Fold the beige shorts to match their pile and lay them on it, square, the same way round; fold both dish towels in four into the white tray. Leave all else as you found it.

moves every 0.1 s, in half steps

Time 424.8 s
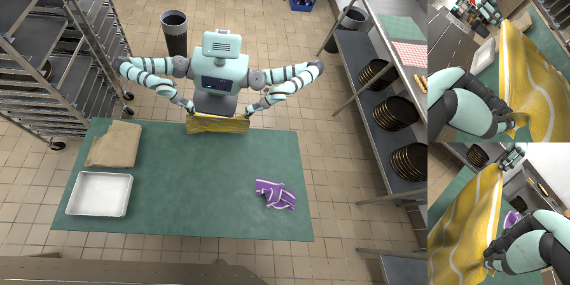C563 R481716404513599496594486468000t512534605i519541605m504543605e392684452 L558716401487599496594514531000t512470604i517459605m504461605e644674454

R498520464500496500500 L500520466498506499500
R500520466499496502500 L500520466498506499500
R499522467499494502500 L499520467500506500500
R499522467499494502500e510512473 L499522467500506500500
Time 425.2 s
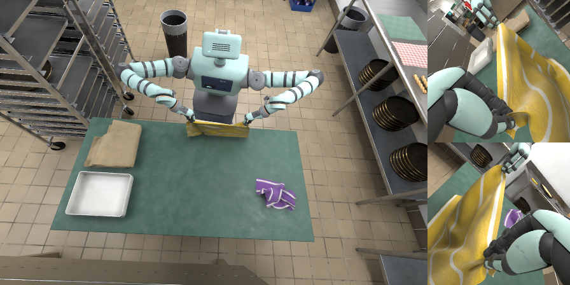C563 R481721396513599496595487472000t512534605i519541605m504543605e394688445 L558721394487599497595514527000t512470604i517459605m504461605e645680443

R499522467502496501500 L499524467498506499500
R499524467502496501500 L499524467500508497500
R497526466499494502500 L499524467500508497500
R498528464499494502500 L498526464500506497500
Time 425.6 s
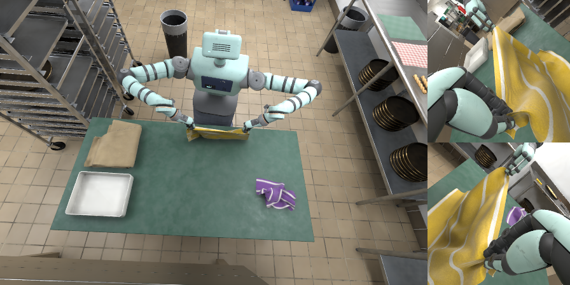C563 R480728387512599498596488476000t512534605i519541605m504543605e396691439 L558728385488599498597512521000t512470604i517459605m504461605e645688433

R498528464499496502500 L498528464498504499500
R499528467499496502500 L499530467498504499500
R499530467499496502500 L499530467500504497500
R497532466499496502500 L499530467500506497500
